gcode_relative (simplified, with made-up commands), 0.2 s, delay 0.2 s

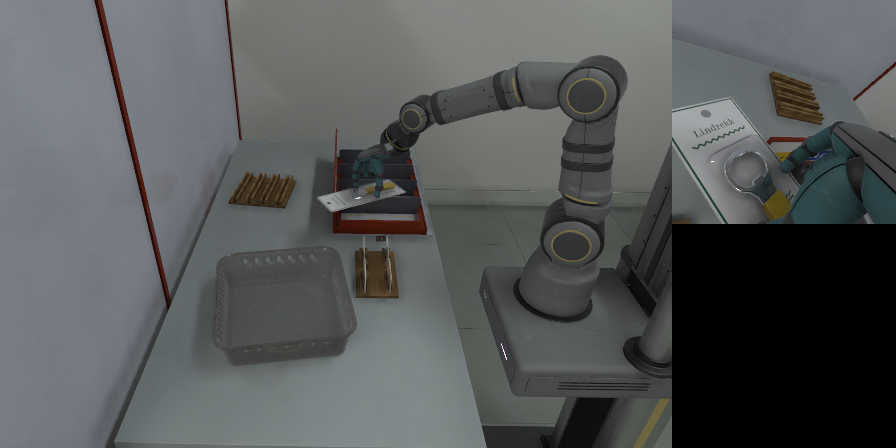R 429 -218 156, 7 16 -98, 69 -72 -7, 35, tips 13 7 105, 13 71 106, 5 38 52. Base. Camera 485 791 731, 1 -83 -55, -100 -1 0

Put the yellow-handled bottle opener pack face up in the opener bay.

G91 G1 X-15.3 Y-24.1 Z-24.5 A-0.6 B-0.3 C-7.0 S19.6
